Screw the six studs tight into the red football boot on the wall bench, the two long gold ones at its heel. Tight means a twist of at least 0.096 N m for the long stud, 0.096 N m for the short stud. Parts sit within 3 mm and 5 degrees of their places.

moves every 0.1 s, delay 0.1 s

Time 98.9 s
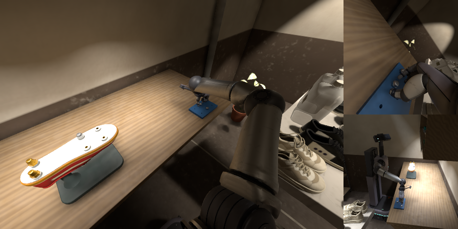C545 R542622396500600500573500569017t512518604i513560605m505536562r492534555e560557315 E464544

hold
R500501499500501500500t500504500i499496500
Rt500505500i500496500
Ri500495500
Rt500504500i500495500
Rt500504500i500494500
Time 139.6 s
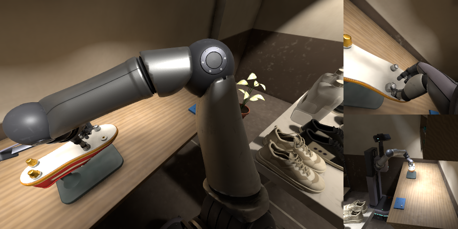C545 R428584306500600500466500594017t506517605i512557606m505537562r492534555e509525301 E464544

R514501478t509506500
R534500499t503502500
R536499519500499500500t500501500
R512500527t499500500
R485500521i500494499
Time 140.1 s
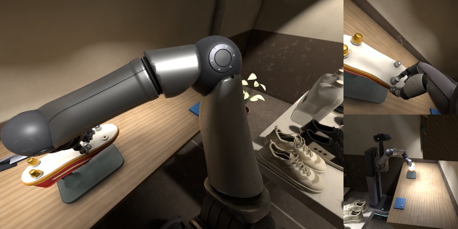C545 R436585305500600500465500593012t513522605i512558606m505537562r492534555e516524302 E464544

R465500499i500498500
R464501479
R487500471501499501500
R514501478t508507499
R534500500500499500500t502503499
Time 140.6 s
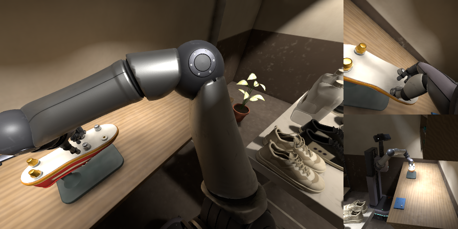C545 R429585302500600500464500593012t512522605i513556606m505537562r492534555e510524300 E464544

R536498520t500501500
R511499527
R485499520500499500500i499495498
R465500498i500499499
R464501478
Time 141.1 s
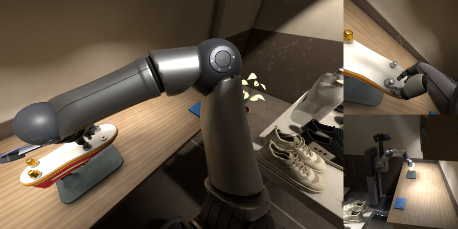C545 R431584307500600500463500593014t507519605i512556605m505537562r492534555e512525302 E464544

R488500471t506503500
R515501478500499500500t509507499
R534500501t503502499
R536499520t500501500
R511500527t499499500
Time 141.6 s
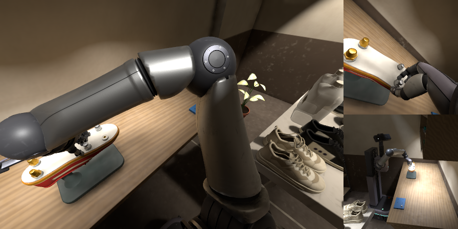C545 R434585303500600500461500592013t514523604i513561606m505537562r492534555e516524302 E464544

R484500520500499500500i499495499
R465500498i500498500
R464500479i500499500
R486500480
R508501493t508507500
